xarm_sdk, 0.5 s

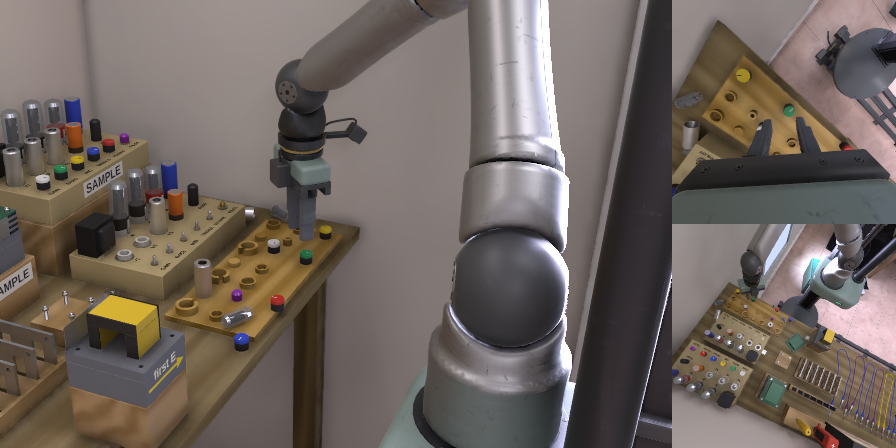R 408 -345 69, 0 0 -100, -73 68 0, 34. Camera -54 745 660, 31 -84 -44, -93 -36 3
arm.set_servo_cartesian([408.4, -344.7, 68.6, -179.8, -0.1, -133.0])
arm.set_gripper_position(263)

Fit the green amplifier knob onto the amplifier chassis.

arm.set_servo_cartesian([397.5, -342.2, 50.1, -179.8, -0.1, -132.0])
